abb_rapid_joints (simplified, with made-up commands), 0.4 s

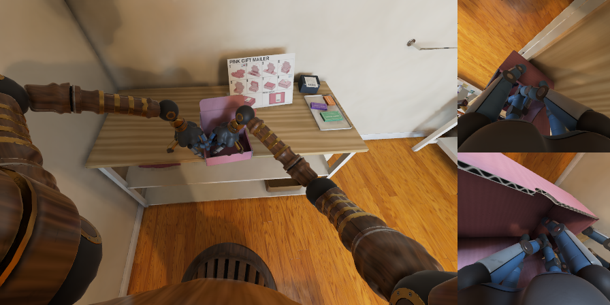R joints 14 40 -62 85 55 -80 -40, 667 162 840, -1 50 -87, -1 87 50, 0, tips 0 26 162, 32 5 189, -2 30 189, -32 4 190. L joints 56 92 -121 110 89 -43 -23, 622 233 867, 8 -30 -95, -26 91 -32, 0, tips 0 -26 160, 32 -4 189, -1 -34 190, -31 0 189. Torso joints 375. Base. Head 8 55. Camera 109 12 1608, 57 8 -82, 14 -99 0
T_ROB_R: MoveAbsJ [14.0,40.2,-61.6,84.7,54.7,-80.2,-39.6], v10, fine, tool0;
T_ROB_R: g_MoveTo 0.0;
T_ROB_R: Set_thumb [0.0,25.7,162.1];
T_ROB_R: Set_index [31.7,5.1,189.3];
T_ROB_R: Set_middle [-1.8,30.5,188.9];
T_ROB_R: Set_ring [-32.4,3.7,190.0];
T_ROB_L: MoveAbsJ [55.7,91.9,-120.6,110.0,88.6,-43.4,-23.1], v10, fine, tool0;
T_ROB_L: g_MoveTo 0.0;
T_ROB_L: Set_thumb [0.0,-26.4,160.2];
T_ROB_L: Set_index [32.2,-3.9,189.2];
T_ROB_L: Set_middle [-1.0,-34.1,189.8];
T_ROB_L: Set_ring [-31.2,0.0,188.6];
Set_torso [375.0];
Set_base [0.0,0.0,0.0];
Set_head [8.0,54.9];

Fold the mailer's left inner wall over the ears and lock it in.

T_ROB_R: MoveAbsJ [13.7,40.9,-62.5,84.8,55.3,-79.8,-38.6], v30, fine, tool0;
T_ROB_R: Set_thumb [0.0,28.3,157.7];
T_ROB_R: Set_index [31.5,4.4,189.3];
T_ROB_R: Set_middle [-0.8,32.4,189.7];
T_ROB_R: Set_ring [-32.3,3.9,190.0];
T_ROB_L: MoveAbsJ [58.0,90.4,-120.1,110.1,90.2,-41.2,-26.7], v30, fine, tool0;
T_ROB_L: Set_thumb [0.0,-27.2,159.8];
T_ROB_L: Set_index [33.2,-13.0,189.3];
T_ROB_L: Set_middle [1.4,-12.0,182.9];
T_ROB_L: Set_ring [-36.3,-10.7,190.4];
Set_torso [373.5];
Set_base [-0.1,0.0,0.0];
Set_head [8.2,54.9];
